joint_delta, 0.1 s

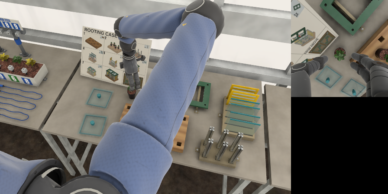R joints 95 13 -123 82 -58 9 -58, 838 -23 133, 0 0 -100, -79 -61 -1, 68, tips 0 -46 177, 15 45 178, -15 44 178. Torso joints 914. Base. Camera 31 -343 1111, 59 17 -79, 27 -96 -1

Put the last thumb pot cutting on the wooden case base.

R497499499498502497500501t500500500i500500500m500500500 B500500500
